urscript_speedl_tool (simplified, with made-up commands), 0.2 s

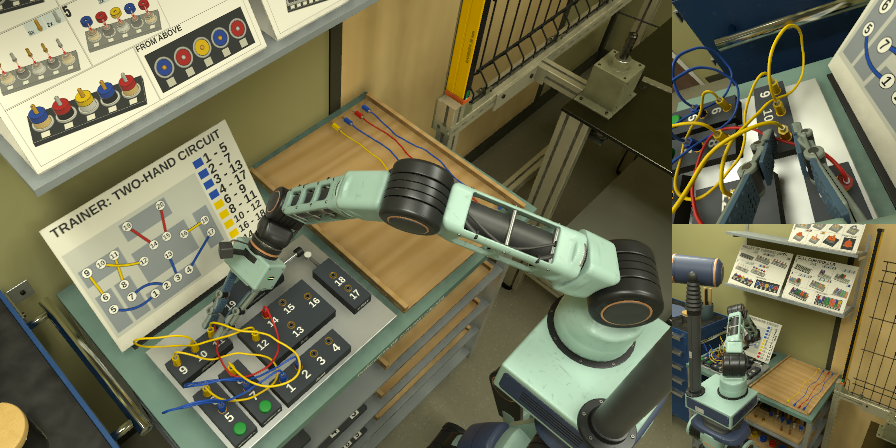R -222 1140 615, -51 69 -51, -69 1 72, 24. Base. Camera 1208, 1 80 61, 100 -1 0

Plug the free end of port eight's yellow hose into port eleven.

speedl(in_tool([0.004, 0.001, -0.002, -0.02, -0.06, -0.04]), a=5)
rq_move(211)
set_base([0.000, 0.000, 0.00])
